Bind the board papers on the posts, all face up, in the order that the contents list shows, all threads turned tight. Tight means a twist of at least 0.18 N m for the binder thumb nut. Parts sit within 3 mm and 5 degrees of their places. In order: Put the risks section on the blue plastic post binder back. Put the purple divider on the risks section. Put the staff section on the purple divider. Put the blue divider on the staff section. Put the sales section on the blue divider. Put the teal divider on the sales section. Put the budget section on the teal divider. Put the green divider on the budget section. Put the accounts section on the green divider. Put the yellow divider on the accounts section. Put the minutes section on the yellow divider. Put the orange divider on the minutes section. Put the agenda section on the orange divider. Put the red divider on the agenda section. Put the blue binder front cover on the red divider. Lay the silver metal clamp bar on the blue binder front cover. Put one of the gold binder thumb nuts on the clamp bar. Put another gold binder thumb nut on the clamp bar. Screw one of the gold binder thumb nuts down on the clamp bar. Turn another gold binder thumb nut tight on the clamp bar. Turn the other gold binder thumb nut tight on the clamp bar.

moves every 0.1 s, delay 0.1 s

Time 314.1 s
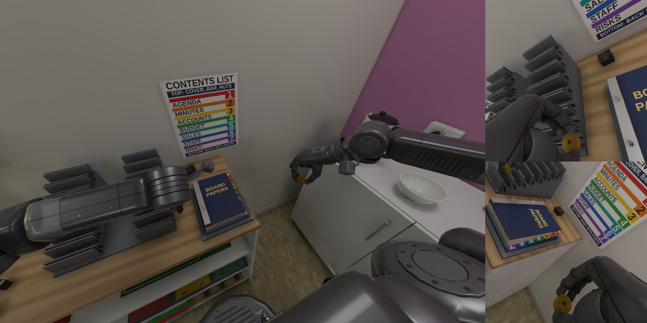C542 R554602340500600501420499559018t515530625i524562626m505563625r490543556l478542551e630544275 L453612321500600500575500434018t515471624i524437626m506439625r490457556l478458551e397568274

R499499500 L519505509500475500500e536484525
L519505509500475500500e536485522
Rt500515496i499494498 L518504508501476500500e536484519
L517505508501477500500e534485516
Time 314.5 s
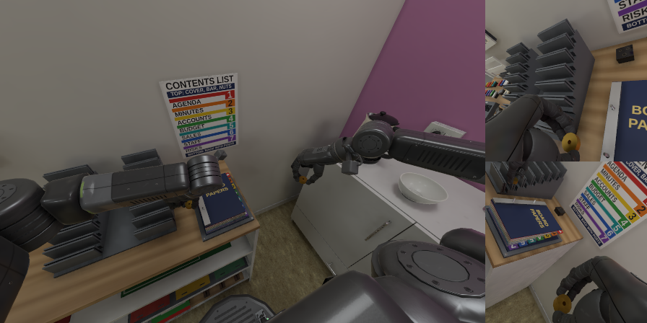C542 R554602340500600500419500559018t515530625i524562626m505563625r490543556l478542551e630544274 L461615325500600500593500463018t515471624i524437626m506439625r490457556l478458551e412561284

R499499499 L515503507500480500500i498509497m500506498e529492512
L512503506500484500500e525499509
L508502503500489499500e517501506
L505501502500493499500e510500503
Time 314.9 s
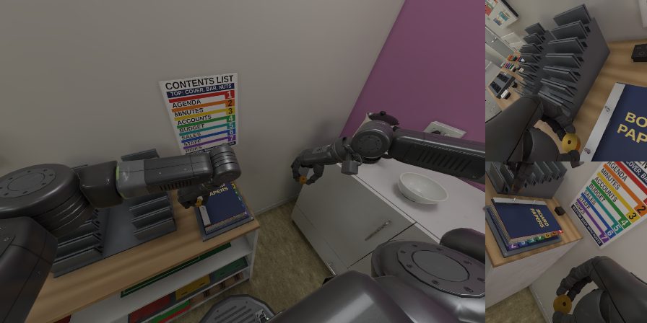C542 R554602340500600500419500559018t515529625i524562625m505563625r490543556l478542551e630544274 L467616328499600500599501489018t515471624i524437626m507439625r490457556l478458551e423558289

hold
hold
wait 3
L499500499
L499502499
